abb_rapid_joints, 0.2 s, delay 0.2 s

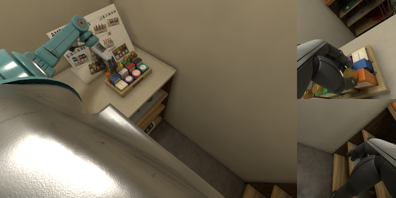R joints -46 -1 9 104 -21 -23 41, 138 -321 735, 0 0 -100, 88 -48 0, 96, tips 15 -12 123, 21 106 124, 4 106 125. L joints 3 58 13 71 92 -94 -94, 331 530 972, 0 0 -100, -31 95 0, 18, tips 14 -31 124, 24 -63 125, 5 -64 126. Torso joints 431. Base. Head 40 58. Camera 85 44 1473, 40 34 -85, 65 -76 0
T_ROB_R: MoveAbsJ [-45.7,-1.1,9.0,103.9,-21.1,-22.9,40.7], vmax, fine, tool0;
T_ROB_R: g_MoveTo 96.0;
T_ROB_R: Set_thumb [15.0,-12.0,123.1];
T_ROB_R: Set_index [21.2,105.6,124.2];
T_ROB_R: Set_middle [4.1,106.3,125.3];
T_ROB_L: MoveAbsJ [3.3,58.3,13.3,70.6,92.4,-94.0,-93.8], vmax, fine, tool0;
T_ROB_L: g_MoveTo 18.0;
T_ROB_L: Set_thumb [14.4,-30.7,124.0];
T_ROB_L: Set_index [23.7,-63.4,125.5];
T_ROB_L: Set_middle [5.4,-63.8,125.6];
Set_torso [431.1];
Set_base [0.0,0.0,0.0];
Set_head [40.2,58.2];

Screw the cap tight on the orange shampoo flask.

T_ROB_R: MoveAbsJ [-45.7,-1.0,9.0,104.0,-21.1,-23.0,40.7], vmax, fine, tool0;
T_ROB_L: MoveAbsJ [-16.7,50.3,32.6,90.6,82.6,-75.0,-55.8], vmax, fine, tool0;
T_ROB_L: g_MoveTo 23.8;
T_ROB_L: Set_thumb [15.0,-27.3,124.3];
T_ROB_L: Set_index [23.8,-67.2,125.3];
T_ROB_L: Set_middle [5.4,-66.8,125.7];
Set_head [40.1,58.2];
